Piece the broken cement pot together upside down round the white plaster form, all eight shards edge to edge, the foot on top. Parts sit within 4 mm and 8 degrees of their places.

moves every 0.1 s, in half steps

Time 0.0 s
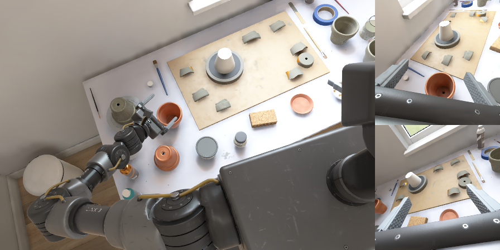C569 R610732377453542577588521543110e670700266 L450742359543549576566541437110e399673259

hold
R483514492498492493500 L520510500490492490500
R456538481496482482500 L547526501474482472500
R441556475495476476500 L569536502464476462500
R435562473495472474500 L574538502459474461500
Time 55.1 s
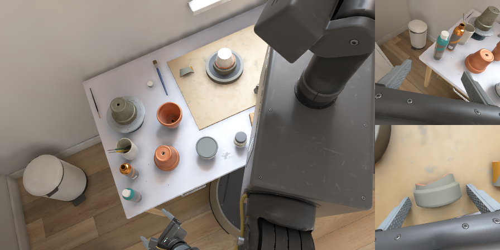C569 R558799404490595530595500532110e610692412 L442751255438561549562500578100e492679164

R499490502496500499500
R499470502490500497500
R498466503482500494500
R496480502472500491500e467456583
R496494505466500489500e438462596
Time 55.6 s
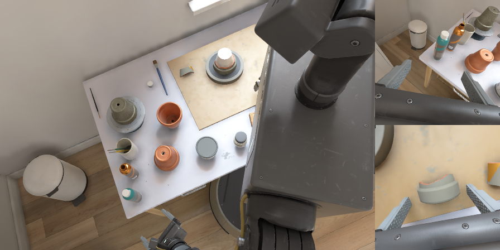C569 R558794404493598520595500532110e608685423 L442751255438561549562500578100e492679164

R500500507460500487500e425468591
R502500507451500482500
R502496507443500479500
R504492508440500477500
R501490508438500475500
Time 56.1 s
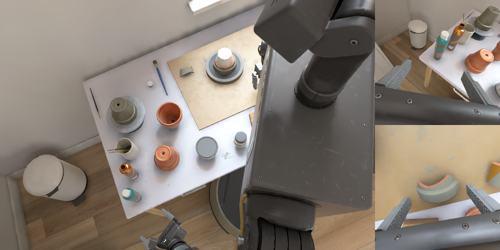C569 R558793406508596475595501532110e591679440 L442751255438561549562500578100e492679164

R498488509439500478500
R495488509440500479500
R497488508443500479500
R495488506448500483500e389554490
R493490502467502490500e419532493
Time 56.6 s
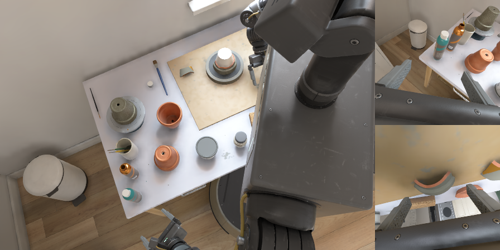C569 R558791408523569431595500532110e569690441 L442751255438561549562500578100e492679164

R493494502
hold
hold
hold
R504524485e490512493
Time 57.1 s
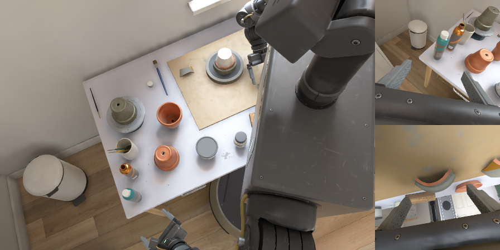C569 R557790408524565428595500532110e564691441 L442751255438561549562500578100e492678164

R508544473e486524482
R507540478e485524481
R502522491e490514487
R500512500e492508491
R500508500
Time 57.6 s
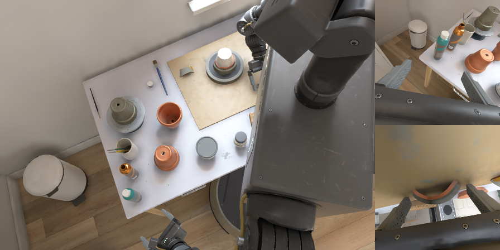C569 R558797404524565428595500532110e561696437 L442751255438561549562500578100e492679164

R499504502
hold
hold
hold
R502500501502500501460
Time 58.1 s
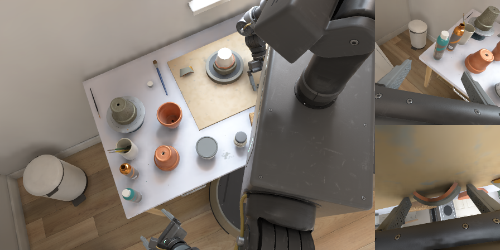C569 R558798404524565428595500532110e560697437 L442751255438561549562500578100e492679164

R502500501502500501460
R500500500500500500460
hold
R498500499500500500460
R500500500500500500490
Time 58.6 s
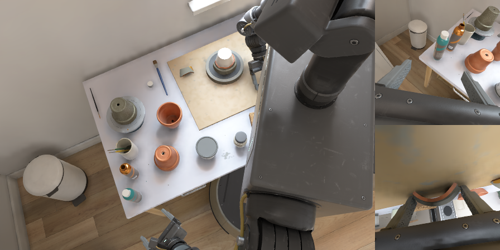C569 R558798404524565428595500532088e561696437 L442751255438561549562500578100e492679164

R500500500500500500490
R500500500500500500490
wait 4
R498470499501500498500
R496438499502504494500
R489416501506516482500
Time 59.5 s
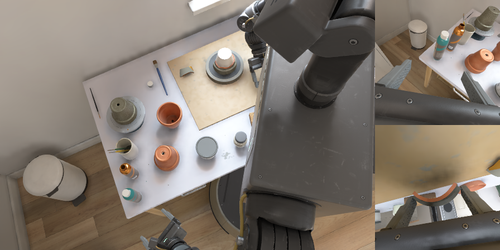C569 R557790404524566429596496529088e565691441 L442751255438561549562500578100e492679164

R476408499510528467500e526434542
R467406500513534457500e508436542
R462412501513538454500e494440538
R462424501514540453500e488450531
R461432505517540452500e482454527
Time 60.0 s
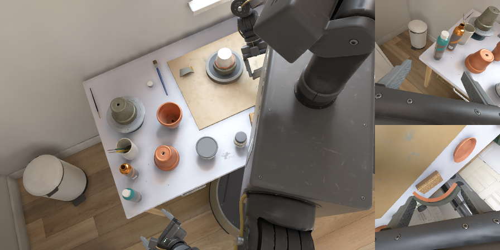C569 R548768405527566430591458495088e568675451 L442751255438561549562500578100e492679164

R463444509518538453500e476464522
R462454514519538452500e471470518
R459462517521540453500e467474517
R457464520523540454500e465472516
R459470524524538455500e462474514
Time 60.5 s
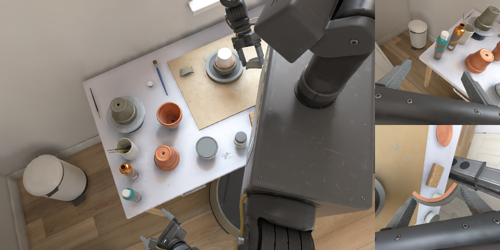C569 R538757409530567432558431457088e561667456 L442751255438561549562500578100e492678164

R459474527525538454500e459478511
R457476530526538457500e457480510
R457480533527540458500e458480508
R456484537529540459500e458482506
R455486539529540459500e452484503
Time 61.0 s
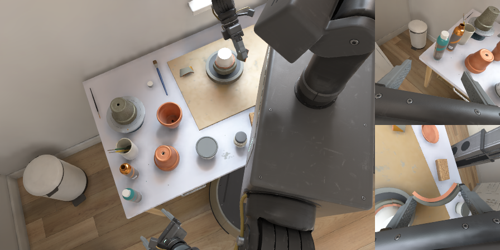C569 R527751418534571438509432427088e550661458 L442751255438561549562500578100e492678164

R453490542529540462500e450484502
R453496545531540463500e450484499
R452500546532542464500e446486499
R451504548534542466500e444486495
R451514551534542468500e438490492
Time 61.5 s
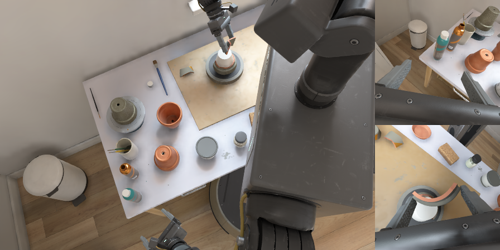C569 R514751430535576446460460418088e536658458 L442751255438561549562500578100e492678164

R451524553534544468500e430494486
R450542555535544471500e421506477
R451560553532542474500e416522465
R463582542527532481500e420550453
R475598529520522487500e428576437
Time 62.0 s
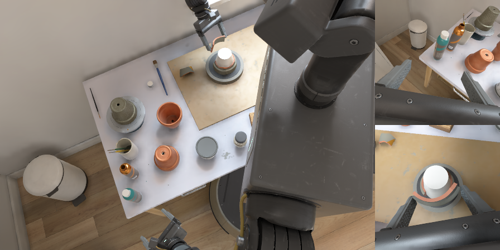C569 R503764442536581454428492431088e515662450 L442751255438561549562500578100e492679164

R489604514513512493500e439592425
R498598503508508496500e449598418
R509580492
R514558485
R513532487
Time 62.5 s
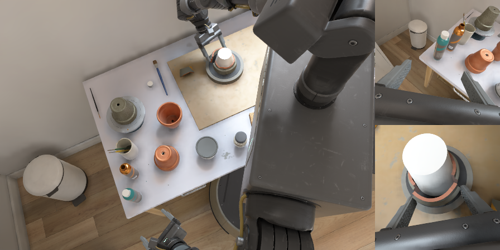C569 R503785443536582456423499436088e504683433 L442751255438561549562500578100e492679164

R506512495
hold
hold
hold
R504504495
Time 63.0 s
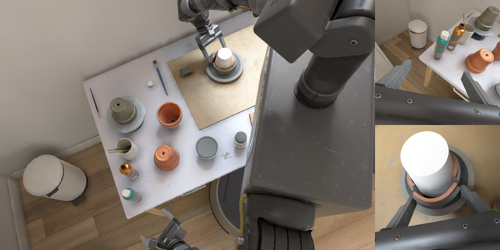C569 R503787442536583456423499436088e504684433 L442751255438561549562500578100e492679164

R505508494
R505510494
R504506495
hold
R501502498
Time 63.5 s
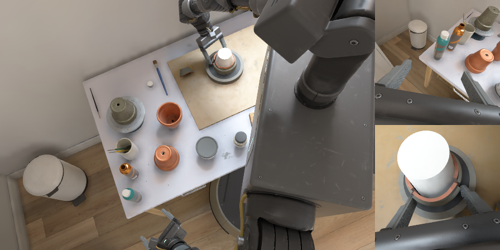C569 R504788441536583456423499436088e505685432 L442751255438561549562500578100e492679164

hold
hold
R501502498500500500510
R501502498500500500508
hold
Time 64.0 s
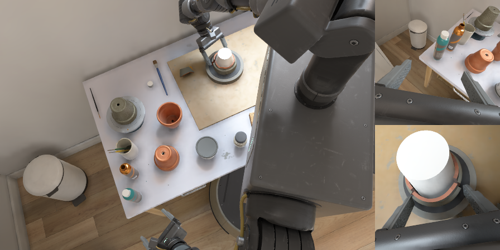C569 R504789441536583457423500436098e505685432 L442751255438561549562500578100e492679164

hold
hold
hold
R495500509
R485500523
R479498524
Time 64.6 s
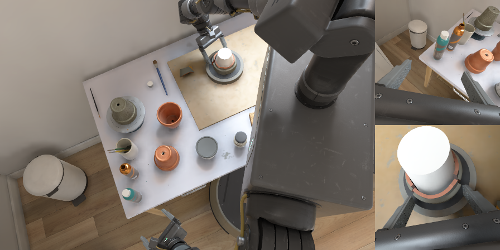C569 R503789443536583456423499436096e504687429 L442751255438561549562500578100e492679164

hold
R498500503
hold
hold
hold
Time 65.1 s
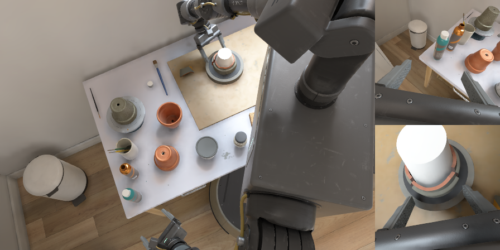C569 R501788444536583456423499436096e503688428 L442751255438561549562500578100e492679164

hold
R500500500500500500474
hold
hold
hold
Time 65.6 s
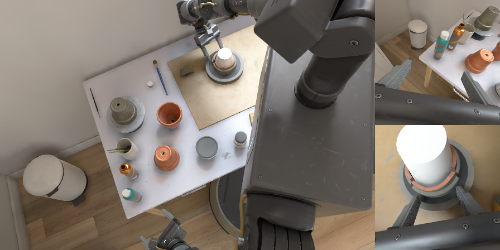C569 R501788444536583456423499436070e503688428 L442751255438561549562500578100e492679164

hold
hold
R501500498
R504500495
R506500492
R509500489
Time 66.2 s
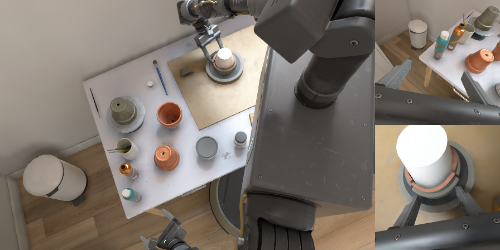C569 R502788443536583457423499436070e503688428 L442751255438561549562500578100e492679164

R507500490
hold
R498496503
R491488511
R487476513
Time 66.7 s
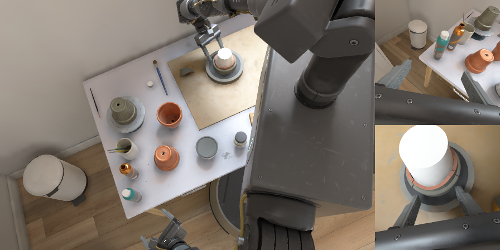C569 R502787444536583457423499436070e503687429 L442751255438561549562500578100e492679164

R487464510
R492468507
hold
hold
hold
hold
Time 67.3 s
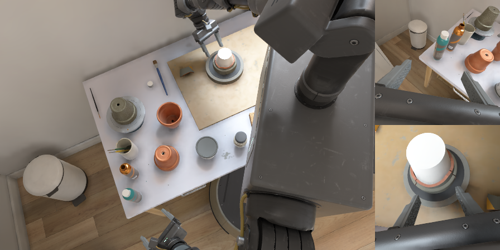C569 R500782445536583457423499436070e502682432 L442751255438561549562500578100e492679164

R487500507502476501522
R472502514505450504500
R459502514505440504500
R461500511504440505500
R460500507504438505500
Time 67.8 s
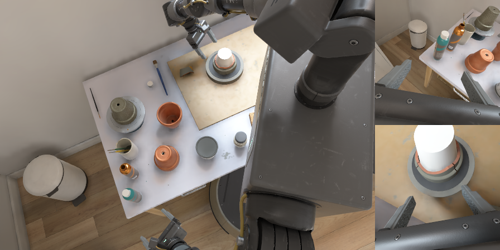C569 R494782448547585475453499412092e494681426 L442751255438561549562500578100e492679164

R461500505502436507500
R463500502502438507500e475482486
R463498499502440507500e484484495
R464498495501438506500e492484501
R463498492500438507500e496478515
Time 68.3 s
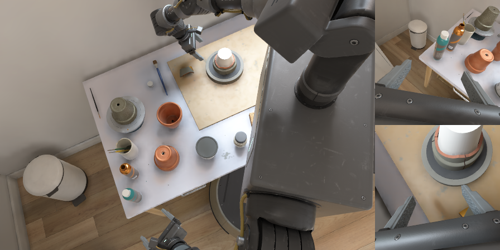C569 R484782448548588504508500400092e488676423 L442751255438561549562500578100e492679164

R464498488500440507500
R467500484498440506500
R469500484498440506500e501482516
R470500480496440505500e514490518
R471502478495438506500
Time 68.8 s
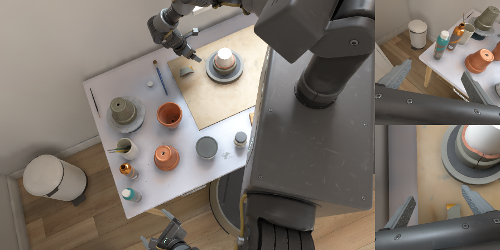C569 R475782444535590525560500420092e488671428 L442751255438561549562500578100e492679164

R474504475495438506500e511492516
R478504473496440505500e507492513
R479504471495440504500
R479506469493438502500
R482510468493440502500e511498511
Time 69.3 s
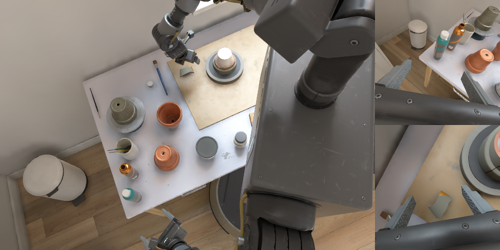C569 R469783437514593535593500464092e490668431 L442751255438561549562500578100e492679164

R487514465493440502500e514504511
R491518465493440502500e519510512
R491524465493438500500e520514510
R494528468493444500500e520518507
R497520478496464502500e514510505
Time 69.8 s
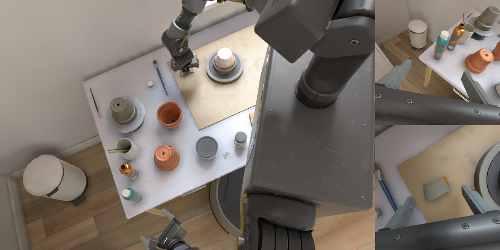C569 R466788428495595531598499518092e494671433 L442751255438561549562500578100e492679164

R497508490499486502500e508504503
hold
hold
hold
R498528506
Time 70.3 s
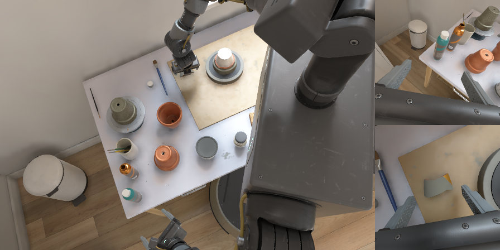C569 R465790427493595530597500524092e495672433 L442751255438561549562500578100e492679164

R496554512
R498548509500498500500
R499526504
R500512500
R500508500
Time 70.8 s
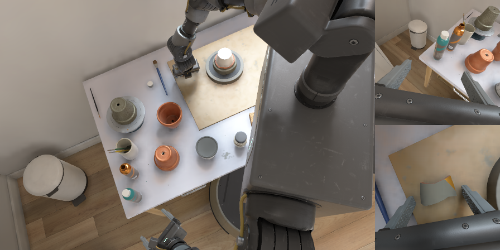C569 R465799428493595530597500524092e495679429 L442751255438561549562500578100e492679164

R500504500
hold
hold
R500502500500500500460
R500502500500500500460
R500502500500500500460
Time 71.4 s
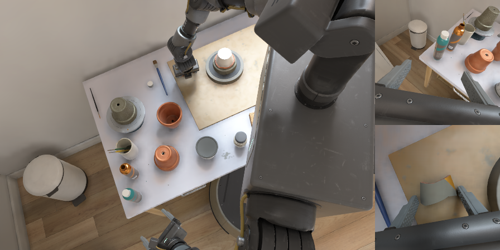C569 R465799428492595530597500524073e495679429 L442751255438561549562500578100e492679164

R502502501500500500460
R502502501500500500490
R502502501500500500490
R500502503500500500490
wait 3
R500502500
hold
hold
R506498489
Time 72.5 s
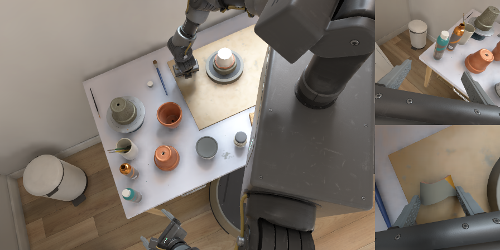C569 R465799428492595530597500524071e495679429 L442751255438561549562500578100e492679164

R511494476
R516492462
R519492452
R524496443
R526498439e491510483
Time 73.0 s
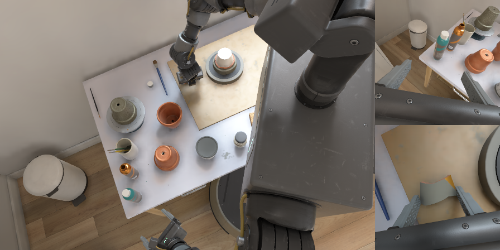C569 R470798416492595530597500524071e495680428 L442751255438561549562500578100e492679164

R528500438e489512479
R529500436
R529500439
R528500438
R526500437
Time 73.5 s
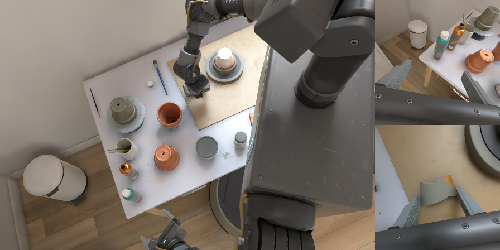C569 R477797402492595530597500524071e493684422 L442751255438561549562500578100e492678164

R527502435
R525502441
R524502445
R518502461e492514471
R514506473
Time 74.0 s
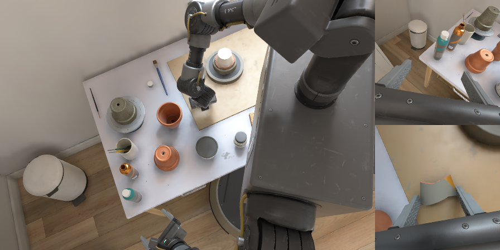C569 R483798386492595530597500524071e492690414 L442751255438561549562500578100e492678164

R509506482
R508506483
R503504490
hold
hold
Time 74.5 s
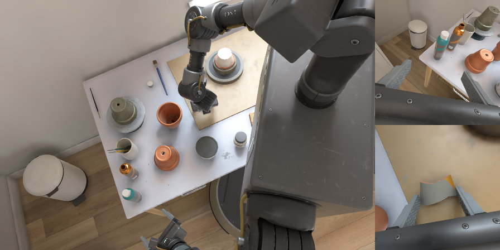C569 R484799384492595530597500524071e491692411 L442751255438561549562500578100e492678164

R500500500500500500523
hold
hold
hold
hold
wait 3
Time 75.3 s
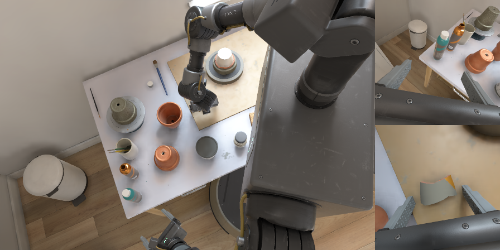C569 R484799384492595530597500524094e491692411 L442751255438561549562500578100e492678164

R500490500496500499500
R500470500491500498500
R502466501478500493500
R502480501460500490500
R500492503447502487500
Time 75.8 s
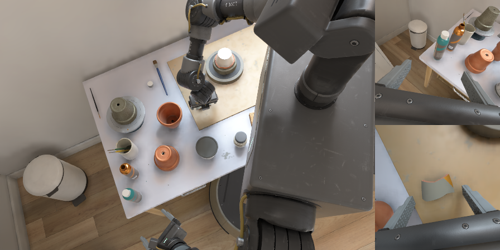C569 R485794383497599515597499524094e494685422 L442751254438561549562500578100e492678164

R500496500441500485500
R499496502440500487500
R496492499440500487500
R498490499440500487500
R498490499440500487500
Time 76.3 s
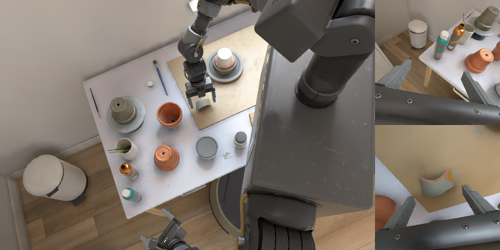C569 R484792383510593464597499524094e506679436 L442751255438561549562500578100e492678164

R500490503440500487500
R499488504440500487500
R499488504453502489500
R499492502476502495500
hold
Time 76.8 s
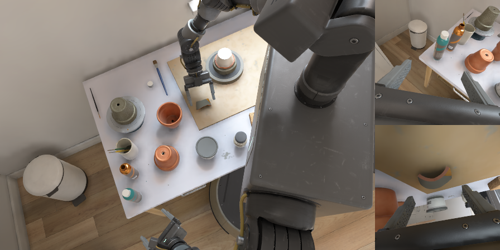C569 R484790384517569429597500524094e506684433 L442751255438561549562500578100e492678164

hold
hold
R504524485
R505544474
R504540478
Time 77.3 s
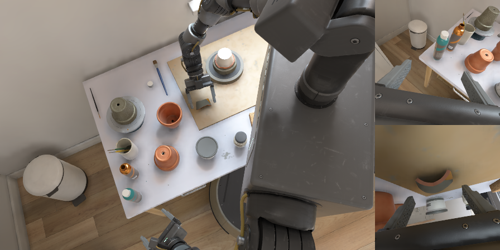C569 R485794381517568429597500524094e506688429 L442751255438561549562500578100e492678164

R502524491
R501514498
R500510500
R499506502
hold
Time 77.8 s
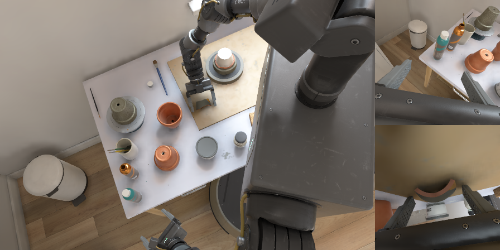C569 R485798380518568429597500524094e505691426 L442751255438561549562500578100e492678164

hold
R500502500502500501460
R502502501502500501460
R502502501500500500460
R499502502500500500460
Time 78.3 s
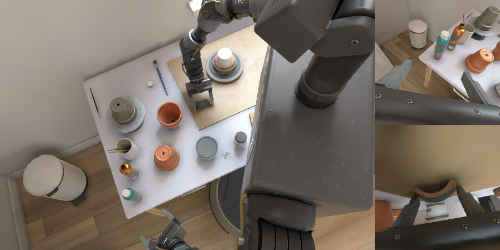C569 R485798380518568429597500524072e505691426 L442751255438561549562500578100e492678164

R500502500500500500490
R500502500502500501490
R500502500502500501490
hold
R499502502500500500500
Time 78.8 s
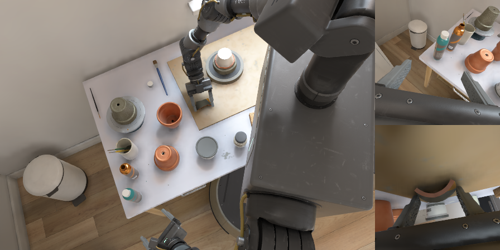C569 R485798380518569429597500524071e505691426 L442751255438561549562500578100e492678164

hold
hold
hold
hold
R500474503501502498500
R501446506504504495500e508452552
